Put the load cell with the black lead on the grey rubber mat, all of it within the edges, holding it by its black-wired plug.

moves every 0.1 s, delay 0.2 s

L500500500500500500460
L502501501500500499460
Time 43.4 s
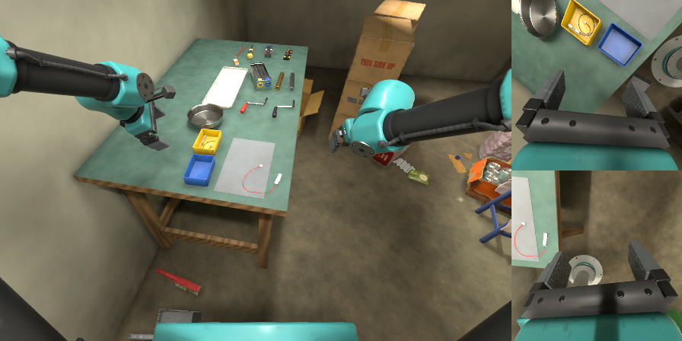C549 R565617375502591541600495506094 L431612385526588539526533409094

L506502504501499496460
L510504507503498493466
L514506510504496490500
L518507513505495488500
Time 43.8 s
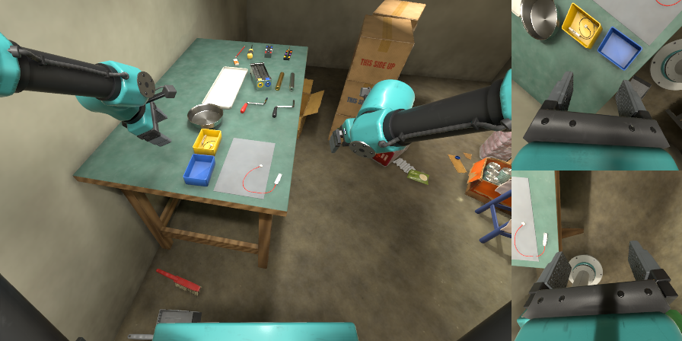C549 R565617375502591541600495506094 L433613387530586542529533410061

L520507517506493487500
L519507520506491487500
L517507521507489487500
L514506522507487488500
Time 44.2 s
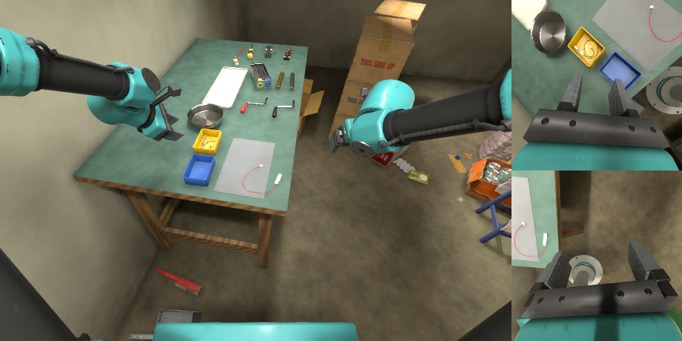C549 R565617375502591541600495506094 L440616393539577551542534416045

L512507522506486490500
L510508521504485492500
L508509521503484493500
L506511520501483494500
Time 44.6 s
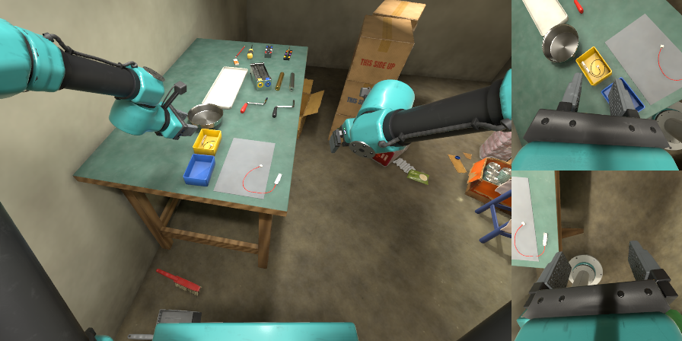C549 R565617375502591541600495506094 L447620403538564567566532432045

L503512518499483495500
L503512514498485497500
L502510510498488498500
L502509508497490498500
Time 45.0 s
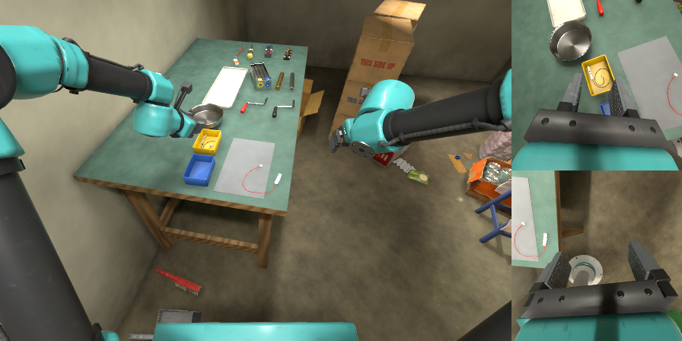C549 R565617375502591541600495506094 L449625411525562575583527450045

L502510508495490498500
L502514508492488498500
L504517508490486498500
L506519507488486497500
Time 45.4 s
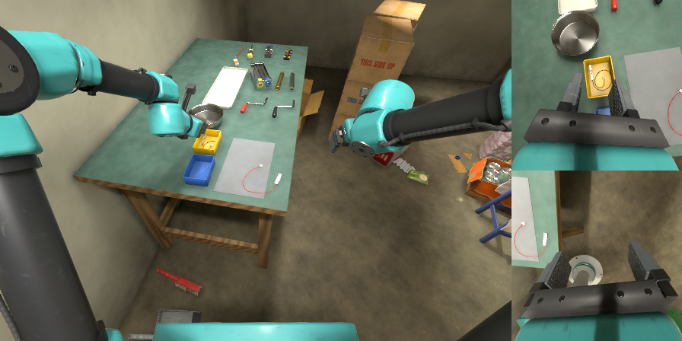C549 R565617375502591541600495506094 L449630414514566574590522463045

L508519504487488496500
L509518503487489495500
L512517501487491494500
L511512500488494494500
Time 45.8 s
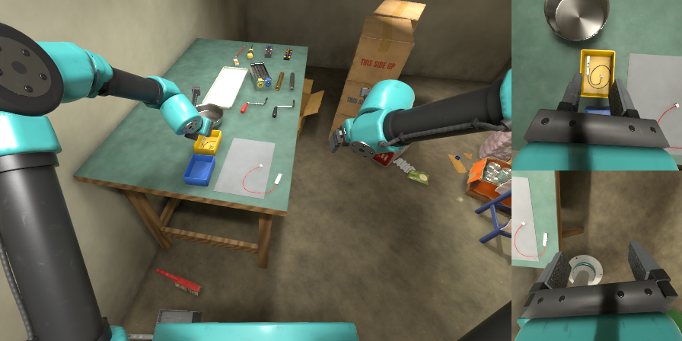C549 R565617375502591541600495506094 L453638417505579561597511478045

L509509500490496495500
L507506500494497497500
L504505499496499498500
L502502500
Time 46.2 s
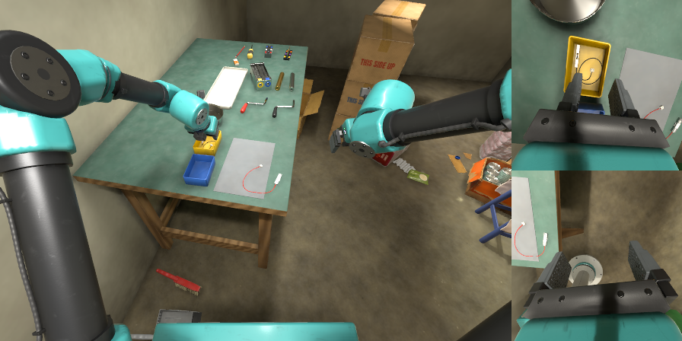C549 R565617375502591541600495506094 L457642417506587549599501485045

hold
hold
hold
L499502504499499499477
L497505508498498499500
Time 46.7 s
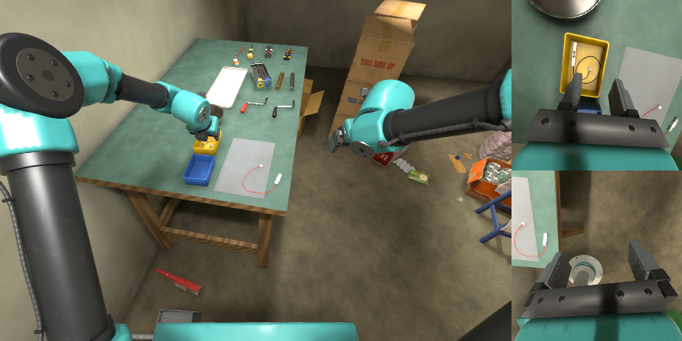C549 R565617375502591541600495506094 L457643417507588548599500485045

L495509513497498498500
L494512515497498497500
L494515514498498498500
L497516511498498499500
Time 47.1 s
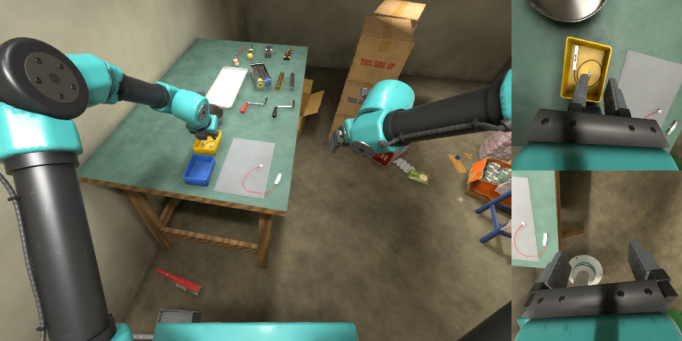C549 R565617375502591541600495506094 L456646421508589545599497488022

L498517507499499499500
L499517504
L500513502
L501509501
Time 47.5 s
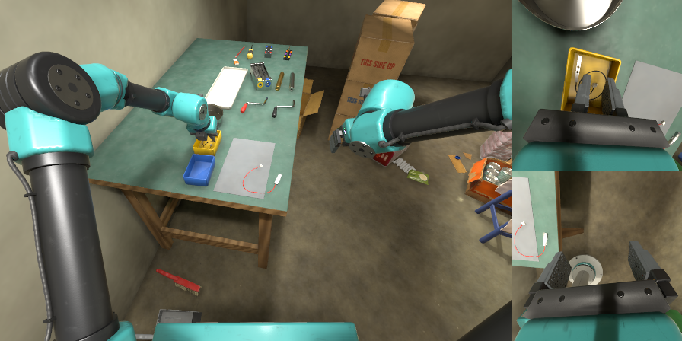C549 R565617375502591541600495506094 L454653425509590543599495490022

L500504500
L500501500
hold
hold
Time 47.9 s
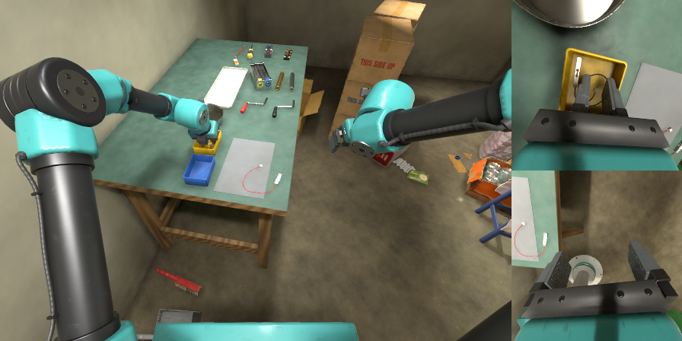C549 R565617375502591541600495506094 L454656425509590543599495490022

L500501500
L500503500
L500504500
L500505500
L500505500
L500504500
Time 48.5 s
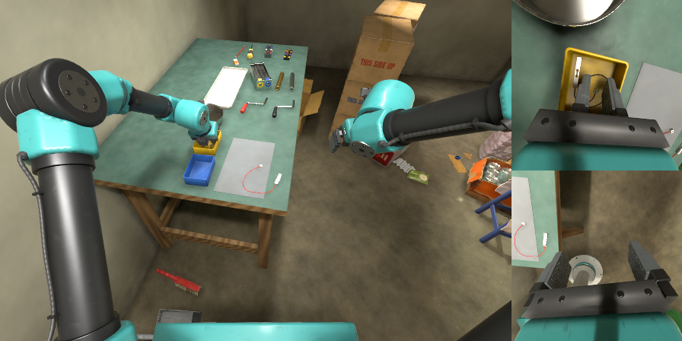C549 R565617375502591541600495506094 L454657425509590543599495490022

L500503500
L500503500
L500504500
L500500500
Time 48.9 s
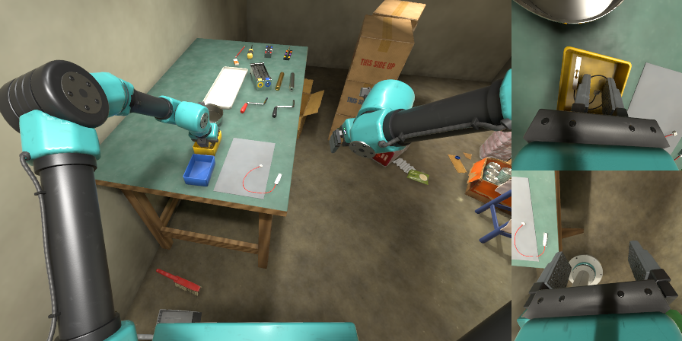C549 R565617375502591541600495506094 L454659425509590543599495490022

hold
hold
hold
hold
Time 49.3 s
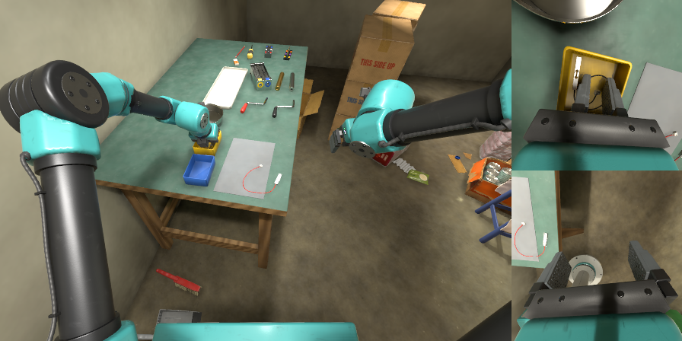C549 R565617375502591541600495506094 L454659425509590543599495490022

hold
hold
L500499500500500500478
hold
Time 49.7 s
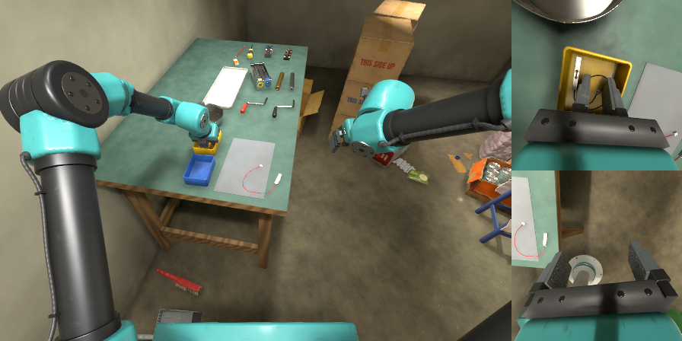C549 R565617375502591541600495506094 L454659425509590543599495490022

hold
hold
hold
hold
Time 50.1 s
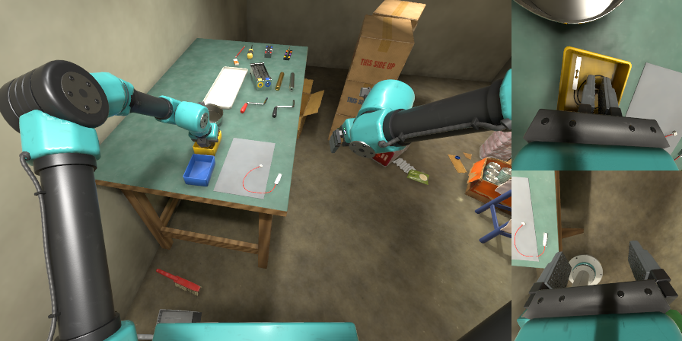C549 R565617375502591541600495506094 L454659425509590543599495490010

L500492500
L500482500
L500474501
L499470502
L498465504501499500500
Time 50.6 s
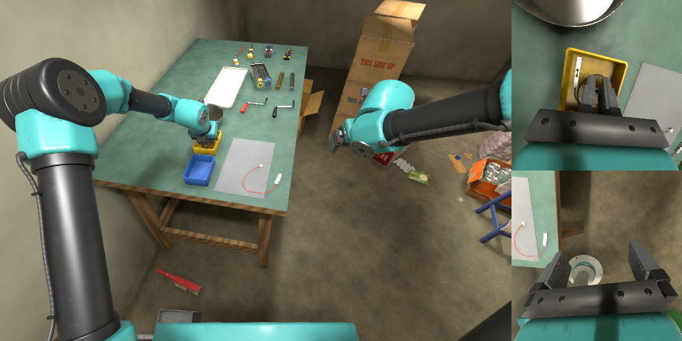C549 R565617375502591541600495506094 L454654425509590543599495490009

L496460507501497501500
L495455509501497502500
L495452511502497502500
L495451511502497501500
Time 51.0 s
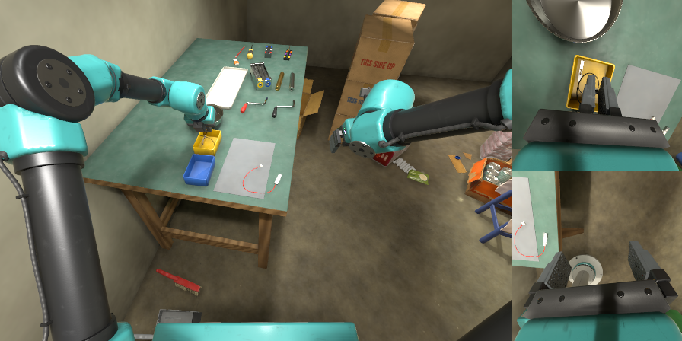C549 R565617375502591541600495506094 L453640427508589544600495492009

L494451511502497501500
L494450511502496502500
L495452510501496502500
L496456508501497501500
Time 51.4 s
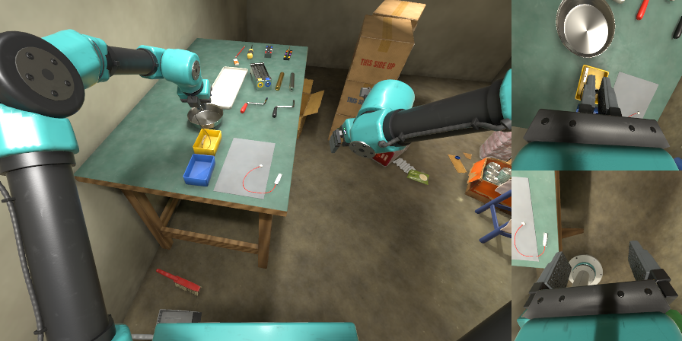C549 R565617375502591541600495506094 L451618432504588547600498496009

L498460505
L499462503501499500500
L499464502501499501500
L499466501501499501500
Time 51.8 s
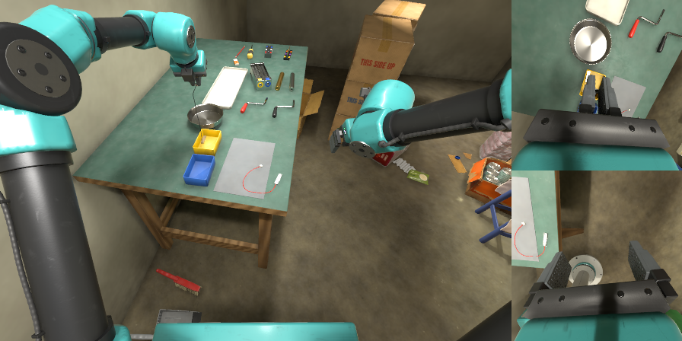C549 R565617375502591541600495506094 L449596435500587548600499501009

L500465500501499500500
L500465500
L502467497501499500500
L508477484
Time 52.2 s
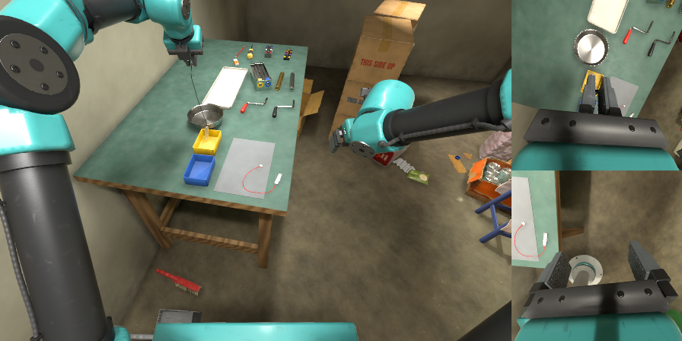C549 R565617375502591541600495506094 L449581436499587550600500502009

L514487471
L518495464
L519499461499501500500
L519500460
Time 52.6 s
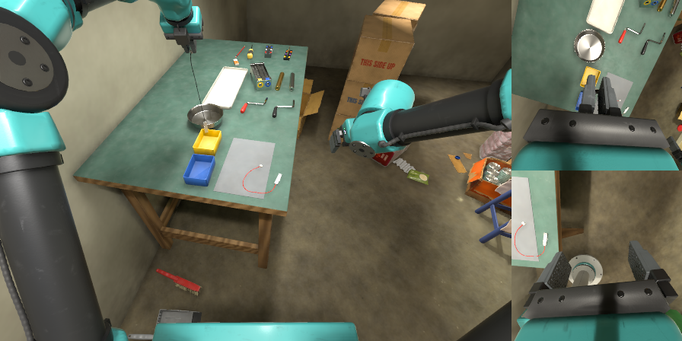C549 R565617375502591541600495506094 L453572427498586551600500503009

L519500461499501500500
L520500460
L519500461500501500500
L519500460
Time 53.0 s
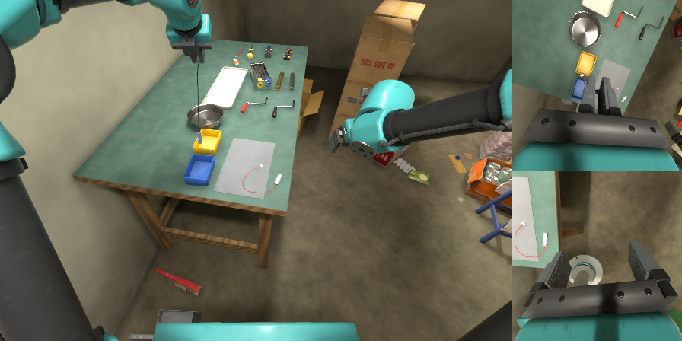C549 R565617375502591541600495506094 L462572410499586550600500502009

L519500461499501499500
L519500461499502499500
L517500464
L514500472
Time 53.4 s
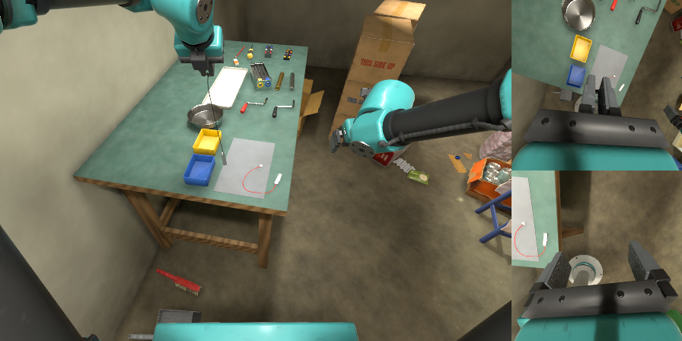C549 R565617375502591541600495506094 L470572392500586550600500500009

L509500482
L504501491
hold
hold
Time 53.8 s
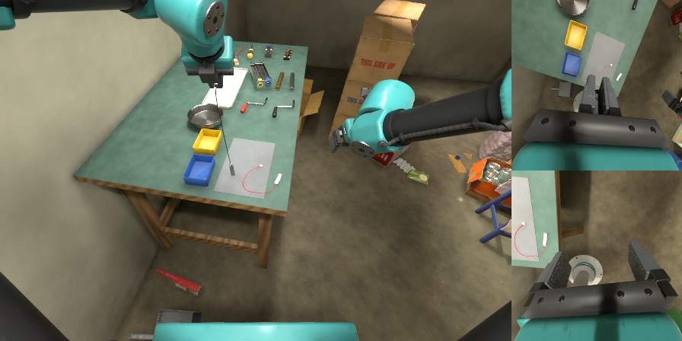C549 R565617375502591541600495506094 L476572382501586550600500499009

hold
hold
hold
hold
